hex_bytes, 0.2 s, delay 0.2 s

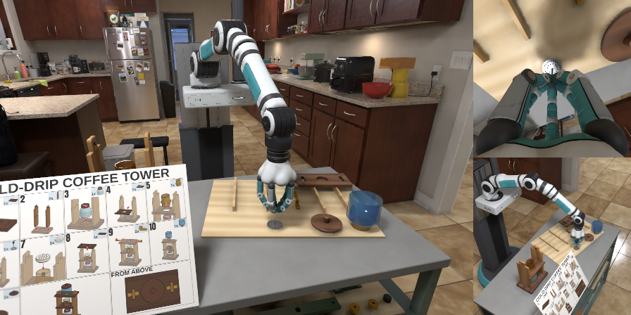R 106 427 680, 0 100 0, 19 0 -98, 9, tips 0 -12 145, 11 -4 145, 7 10 146, -7 10 145, -12 -4 146. Base. Camera 502, -1 37 93, 100 2 0

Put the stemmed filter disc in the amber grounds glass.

8028007CA800800800FFF80081C7F27D780D7E47E57F07E481B7E37F081C80D7E4800800800
